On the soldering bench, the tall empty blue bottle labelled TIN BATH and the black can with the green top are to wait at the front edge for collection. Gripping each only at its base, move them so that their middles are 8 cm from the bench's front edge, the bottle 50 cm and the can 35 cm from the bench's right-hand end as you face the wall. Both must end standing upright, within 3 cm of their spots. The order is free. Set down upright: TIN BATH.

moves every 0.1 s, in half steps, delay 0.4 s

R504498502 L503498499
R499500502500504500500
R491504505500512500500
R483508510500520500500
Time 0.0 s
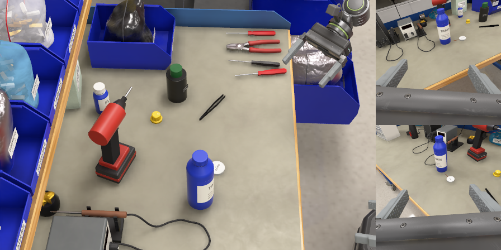C550 R570787533434542438432503574110e625734630 L592797430412531536545527585110e698799451

R474512515502528501500 L504498502
R472514517503534499500
R472516517501536498500
R471516518501534498500
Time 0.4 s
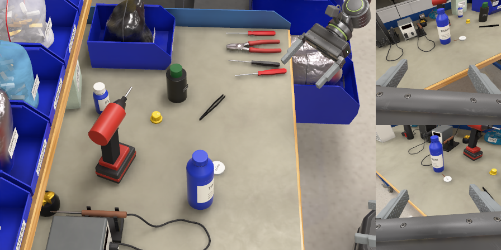C550 R567789534429542444439503579110e629741630 L592797430412531536545527585110e698799451

R471516518503534499500
R471516518503536499500
R473516519501536498500
R473516519501534498500
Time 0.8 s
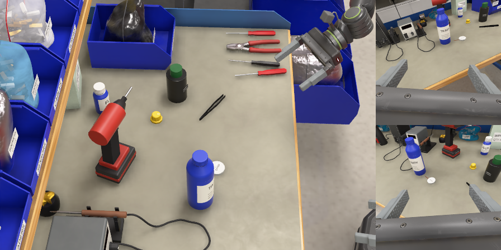C550 R560793538417544464462503592110e635761624 L592797430412531536545527585110e698799451

R473516519503534499500
R474516517503536499500
R475516518501536498500
R478514517501534498500
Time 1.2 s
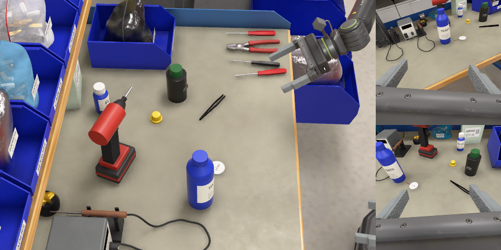C550 R553797542412545488488502599110e638778612 L592797430412531536545527585110e698799451

R481514516503530499500
R487510512503524499500
R492506510500516500500
R496502505500510500500
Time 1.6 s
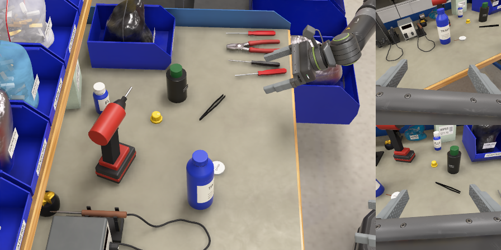C550 R547801546413547513515501599110e635789598 L592797430412531536545527585110e698799451

hold
hold
R504498502
hold
